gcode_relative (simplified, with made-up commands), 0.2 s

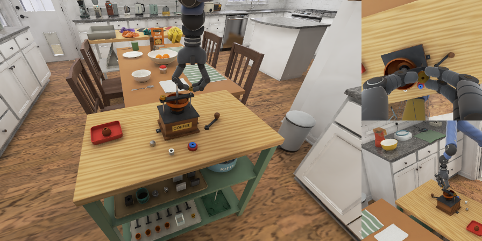R 780 -77 192, 0 0 -100, -3 -100 0, 13, tips 0 -19 158, 15 16 159, -15 17 160. Base. Head -3 38. Camera 143 -7 525, 79 -3 -62, -4 -100 0

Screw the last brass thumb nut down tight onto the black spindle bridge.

G91 G1 X0.0 Y-0.3 Z-2.6 A0.0 B0.0 C0.0 S0.0
